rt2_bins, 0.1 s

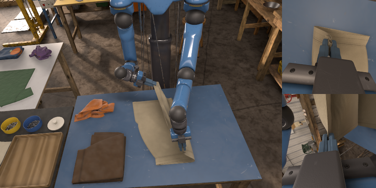R 331 -25 1011, -1 90 -43, 5 -43 -90, 3. L 730 140 943, 19 14 -97, 14 -98 -12, 8. Base. Camera 1294 63 1911, -69 -13 -71, -10 99 -8

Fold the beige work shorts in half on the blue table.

0 129 123 123 127 127 128 255 129 124 126 129 127 128 241 128 128 128
